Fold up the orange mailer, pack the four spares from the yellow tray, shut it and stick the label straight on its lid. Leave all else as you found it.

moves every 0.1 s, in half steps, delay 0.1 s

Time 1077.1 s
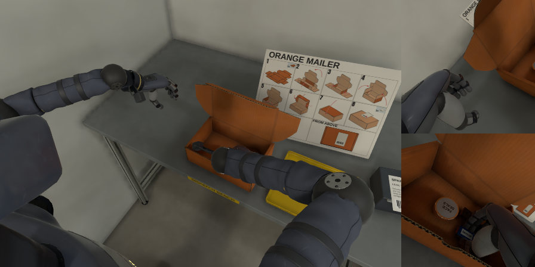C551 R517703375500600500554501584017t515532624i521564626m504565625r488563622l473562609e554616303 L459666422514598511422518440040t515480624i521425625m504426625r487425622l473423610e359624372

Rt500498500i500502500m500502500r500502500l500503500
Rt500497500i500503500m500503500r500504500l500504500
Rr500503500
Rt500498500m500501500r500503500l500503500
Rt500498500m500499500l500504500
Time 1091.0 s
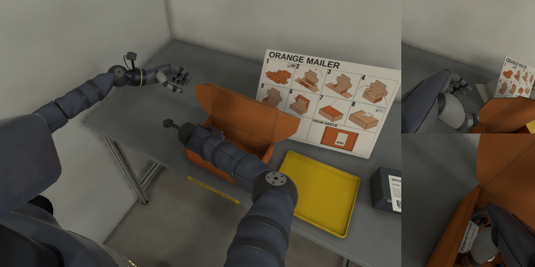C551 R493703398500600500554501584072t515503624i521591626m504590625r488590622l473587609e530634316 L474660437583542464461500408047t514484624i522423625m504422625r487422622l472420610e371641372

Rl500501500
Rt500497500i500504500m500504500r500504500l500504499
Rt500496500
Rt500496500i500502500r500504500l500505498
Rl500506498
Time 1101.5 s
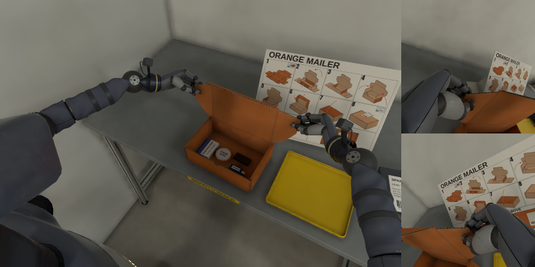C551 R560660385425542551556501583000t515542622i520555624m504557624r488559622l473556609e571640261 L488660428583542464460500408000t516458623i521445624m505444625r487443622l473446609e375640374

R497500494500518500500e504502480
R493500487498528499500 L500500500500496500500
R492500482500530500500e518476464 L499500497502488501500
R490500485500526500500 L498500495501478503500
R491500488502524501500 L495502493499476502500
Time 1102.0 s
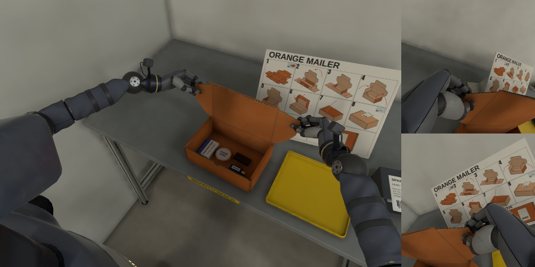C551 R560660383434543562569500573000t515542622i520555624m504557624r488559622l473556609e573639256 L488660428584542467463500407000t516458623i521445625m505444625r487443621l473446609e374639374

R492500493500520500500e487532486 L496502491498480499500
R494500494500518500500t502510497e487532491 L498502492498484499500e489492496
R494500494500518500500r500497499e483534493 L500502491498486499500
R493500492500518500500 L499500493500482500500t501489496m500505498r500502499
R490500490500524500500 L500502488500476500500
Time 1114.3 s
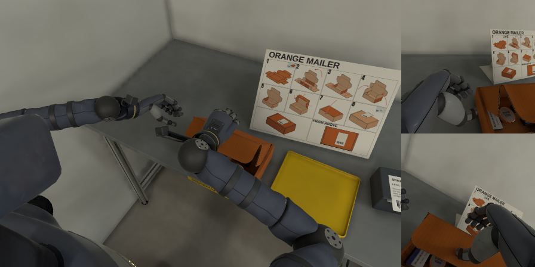C551 R502654377508589544547458577053t515513625i521581625m504581625r488581622l473583610e550649293 L468666403565574482460514409027t515474624i521432626m504432625r487431622l472430609e350631364

Rt500500499 L496494520503536515500
L502494522504536514500t500499500i500501500m500501500r500501500l500501500
L511494522508536511500
L521496521513536509500i500502500r500503500l500502500
L530500521517536507500t501495499i500504499m500501499r500502500e549510527
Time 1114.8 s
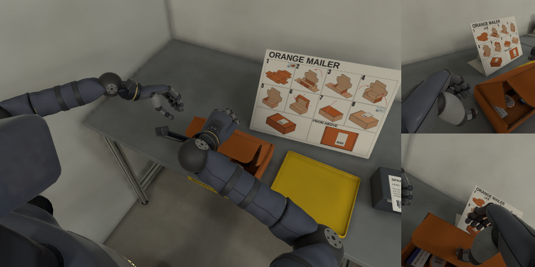C551 R502654377508589544547458577052t515513624i521581625m504581625r488581622l473583610e550649293 L468665409548582468432512427025t515473624i521433626m504433625r487432622l472430609e356625370

Rt501499500 L537500525519534503500t500497500i500503500m500503500r500503500l500503500e555510528
L538500526520534502500t500496499i500503499m500501500
L538502526520532502500t500499500i500502500m500502500r500503500l500503500
L538502526520532502500t500499500m500501500
L539502524520532502500t500494498i499504499m500502499r500503500l500503500
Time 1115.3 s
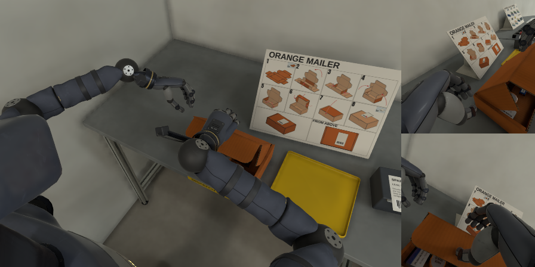C551 R502654377508589544547458577053t515513624i521581625m504581625r488581622l473583610e550649293 L477666415536588470413519454018t515469624i521437625m504435625r487436622l472434609e370629376

L539502524520532502500t500501500i499500500m500500501
L539502524521532503500t500496500i500502500m500501500r500502500l500503500
Rt500499501 L538502526521534503500t500502502m500502501
L538500526520534502500t500498501i500503500m500505500r500503500l500502500
L539502524520532502500t500500501i500501500m500503500r500502500
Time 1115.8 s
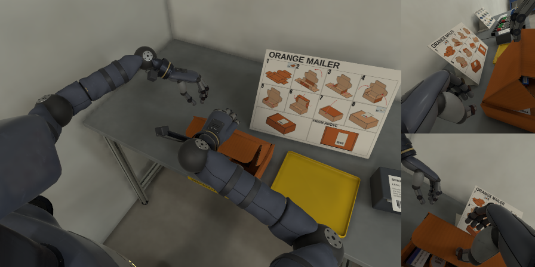C551 R502654377508589544547458577053t515513624i521581625m504581625r488581622l473583610e550649293 L487666422526594477404523487013t515467624i521440625m504437626r487439622l472438609e390631381

L541502525520532502500t500495499i500502500r500503500l500502500
L544506520520532502500t500497500i500502501m500503500l500502500
Rt499499500 L551512507521532500500t500495498i500502499m500502499
L562528484517528498500t500499500i500501500m500503500
L572542460512522495500
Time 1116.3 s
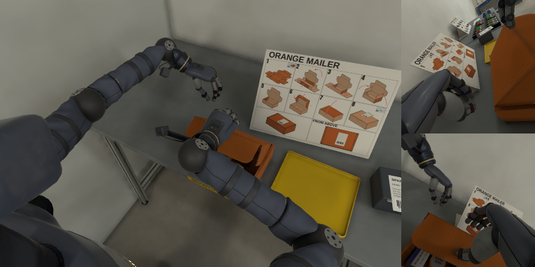C551 R502654377508589544547458577053t515513625i521581625m504581625r488581622l473583610e550649293 L499668426520597486405523520005t515462624i521443625m504442625r487443622l473440609e415627381

L577552447511518492500t500502501
Rt499498499 L574556445509516491500
L556566453506512494500
L536574463504508497500
L515570476
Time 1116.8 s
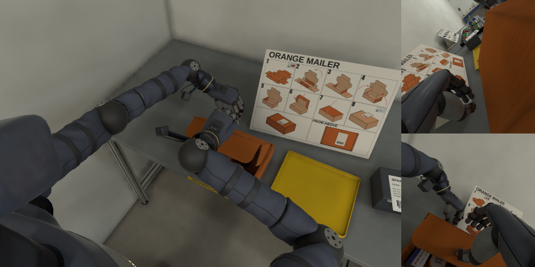C551 R502654377507589544548458577054t515512624i521581625m504581625r488581622l473583610e550649293 L516684414524597490410526535006t515463624i521443625m504443625r487443622l473440609e430633374

L505554487501500498500
L498530495
Rt500500501
hold
hold
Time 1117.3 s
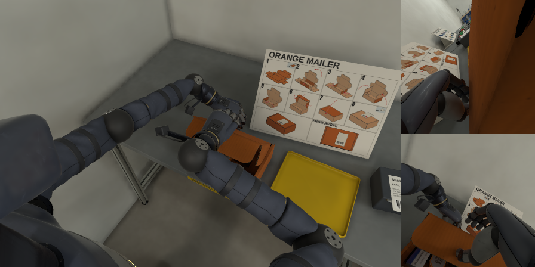C551 R502654377507589544547458577054t514512624i521581625m504581625r488581622l473583610e550649293 L518693411524597491410526536006t515463624i521443625m504443625r487443622l473440609e433638371

R501514498
R504528497
R504536497t500500499e508512482
R504536497e507510483
R503536499
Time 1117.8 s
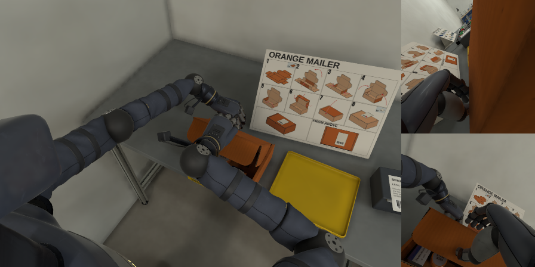C551 R502659376507589544547458577052t515513624i521581625m504581625r488581622l473583610e550651291 L518693411524597491410526536006t515463624i521443625m504443625r487443622l473440609e433638371

R502538501
R503538504
R504536505
R505536507t499500501
R505536507
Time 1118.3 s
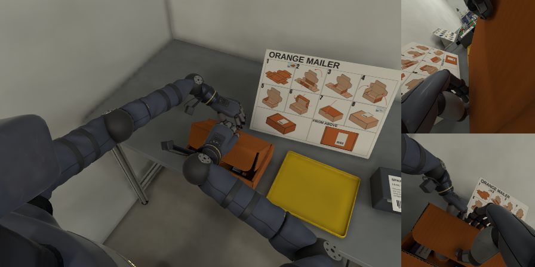C551 R503668377507589544547458577054t515511624i521581625m504581625r488581622l473583610e550655288 L518693411524597491410526536006t515463624i521443625m504443625r487443622l473440609e434638371

R505536507
R503536504e501508489
R499534497t500505500i500498500r500495500l500494500
R497528494t501510499i500496500m500498500r500499500 L502502501
R498522495
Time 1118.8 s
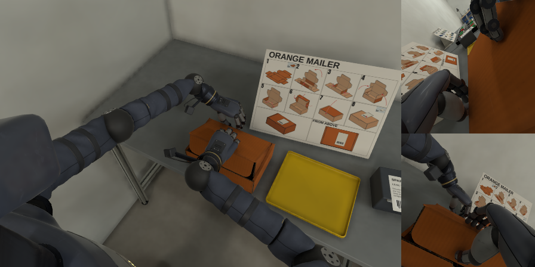C551 R503676377508589544547458577058t514508625i521580625m504582625r488581622l473580610e549657285 L518693411524597491410526536006t515464624i521443625m504443625r487443622l473440609e434638371

hold
Rt501508500m500495500r500499500 Lt501499500
Rm500494500
R502512501496500503500
R503508504
R504502505
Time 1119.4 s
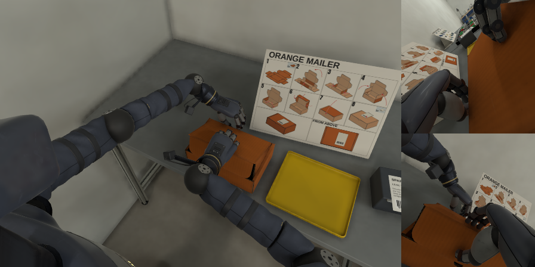C551 R503677376508589545547457577057t515510624i521581625m504584625r488583622l473577609e549658285 L518693411524597491410526536006t515463624i521443625m504443625r487443622l473440609e434637371

R507502508
R508502511m500496500
R508506511499500502500t500509500r500499500
R506512510i500499500m500498500 Lt502500500
R505516507
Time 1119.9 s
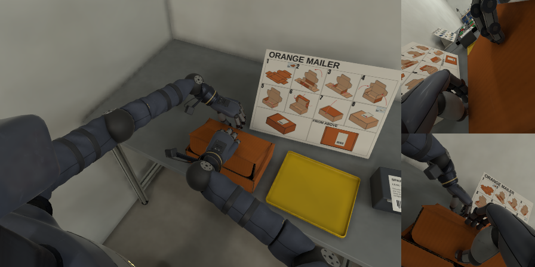C551 R503677378507589545547458577055t515509625i521578625m504581625r488581622l473577609e549658285 L518693411524597491410526536005t514463624i521443625m504443625r487443622l473440609e434637371

R503518504r500499500
R504520502
R504520502t501508499i499500500m500498500
hold
hold
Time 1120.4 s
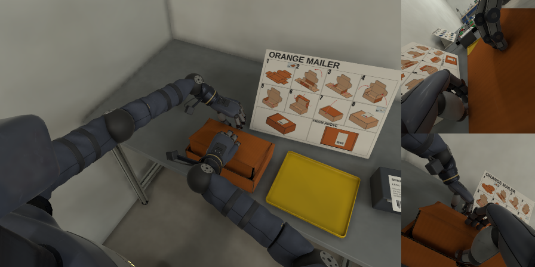C551 R503680378507589545547457577055t515509624i521578625m504582625r488581622l473577609e549659284 L518693411524597491410526536005t514463624i521443625m504443625r487443622l473440609e434637371

Rt501507500 Lt503500501
Rt501506500i500501500
R502506501t501505500m500499500
R494502494488502505500 Lt503499500
R484498487478502506500t501508500i500499500m500498500e495488522
R481498485473500512500t501510500m500495500r500499500 Lt502499499
R480506482469500515500t500508500i500497500 Lt500499499
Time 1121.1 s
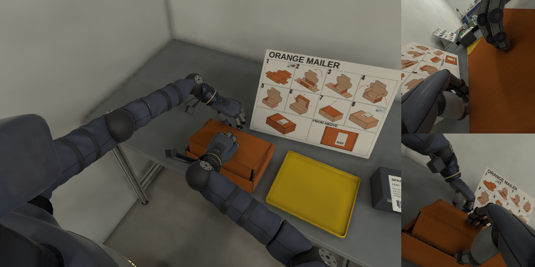C551 R502679376505593536549466580056t515511624i521580625m504584625r488582622l473577610e548657287 L518694411524597490410526536006t517463625i521443625m504443625r487443622l473440609e434638371

R485516482468500517500i500497500m500495500 Lt498500500
R490522485470500518500t500506500i500497500m500493500
R494524490476500514500t500505500r500499500l500498500
R497520494486500508500t500501500i500502500m500497500l500506500 Lt499500500
R499512497493500505500t499494500i500505500m499500500r500501500
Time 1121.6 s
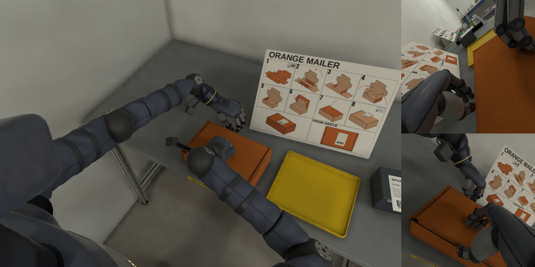C551 R498684372493599514551491585045t516518625i521576625m504581625r488581622l473577609e546658289 L518694411524597491410526536005t515463625i521443625m504443625r487443622l473440609e434638371

Rm500501500r500501500
R500502500
hold
hold
R500500500
Rm499500501
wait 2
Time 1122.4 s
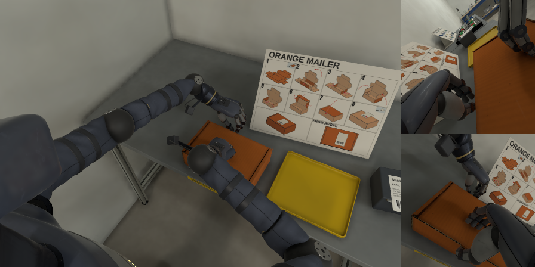C551 R498685371491599511552495586054t515512625i521581625m504581625r488582622l473583610e546658289 L518694411524597491410526536005t515463625i521443625m504443625r487443622l473440609e434638371

hold
R504502502
R505504503
R505504503500502500500
Rm500501500
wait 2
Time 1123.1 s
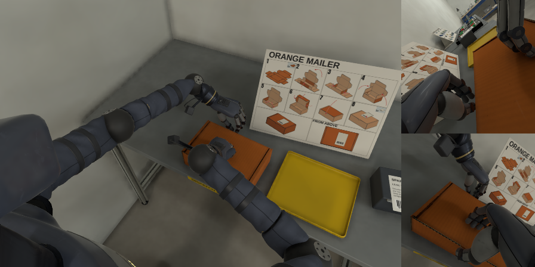C551 R498685372491599511552495585053t515512625i521581625m504580625r488582622l473583610e546658289 L518694411524597491410526536005t515463625i521443625m504443625r487443622l473440609e434638371

R505470498500500500500m500502501 L496466500499500497500
R512440495501498498500m500503501 L487432499497500494500i500501500m500501500r500501500l500501500
R536434484505494496500m500501500 L465414497495500488500
R564454467506490494500 L444418485494498483500t500495500i500504500m500504500r500504500l500505500
R584474455506488494500e573476426 L424430476493496480500t500494500i500505500m500505500r500505500l500506500
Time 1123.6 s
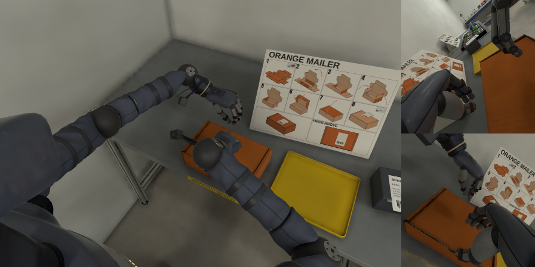C551 R504675369492599513549493587054t515512625i521581625m504582626r488582622l473583610e549655289 L513680411530595489412532535004t515463625i521443625m504444625r487443622l473441609e423638375

R591490452507486492500e573474410 L414446469491496479500i500505500m500505500r500505500e367526502
R593496451507486492500 L418460471489496478500t500495498i500503499m500501499e381524492
R592498453507486492500 L428470477490496481500t501490497i500506498m500502499e406520485
R592500453507486492500 L458484486495498488500t502484494i499508497m500504498
R595500452507484492500 Lt501492498i499505499m500502500
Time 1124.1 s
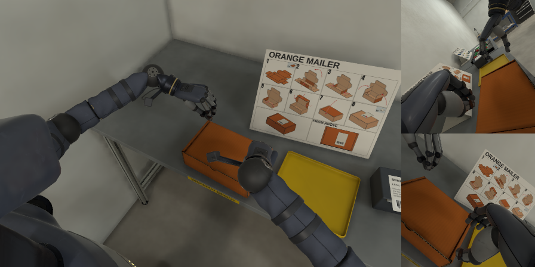C551 R528672357498598518537484591054t515512625i521581625m504582625r488582622l473583610e566648265 L494667404547587485418549529000t515457624i521447626m504448625r487449622l473447609e391644376

R595500452507484492500 Lt501497499i499503499m500501500
R595500452507486492500
R592500453507486492500 Lt501498499i500503499
R592498453507486492500 Lt501496499
R592500453508488493500
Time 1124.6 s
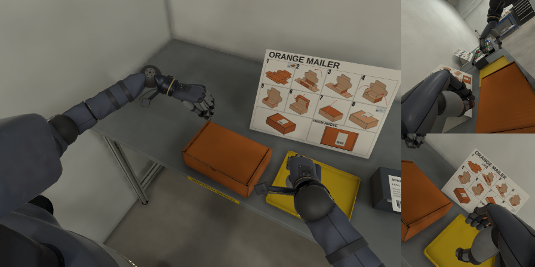C551 R553672344502597524523476595054t515512625i521581625m504582625r488582622l473583610e574636236 L494667404547587484418550529000t514457624i521447626m504449625r487449622l473447609e389645375

R593504451513490493500r500498500l500499500
R593508451517494494500t500505500i500497500m500499500 Lt501497499
R591512452522496494500t500503500m500497500r500497500l500498500
R579512457523498495500t500504500i500498500m500499500l500498500
R566512463523500496500t501509499i500495500m500496500
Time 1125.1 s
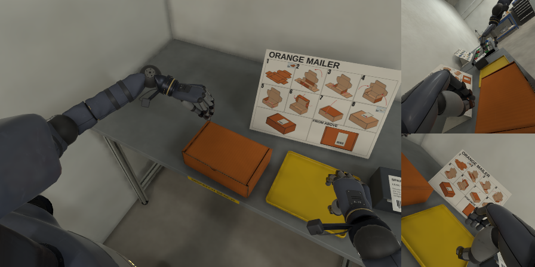C551 R577674331506592538514461591049t515515625i521579625m504580625r488579622l473582610e573621215 L494667403547587484418550529000t515457624i521447626m504449625r487449622l473447609e389645375

R558510470522500498500t500502500i500499500m500499500r500497500l500497500
R545508477517500498500i500498500m500498500l500499500
R530508482510500499500m500498500l500498500
R523506487507500499500t500499500
R522504489508500498500m500498500e489520487
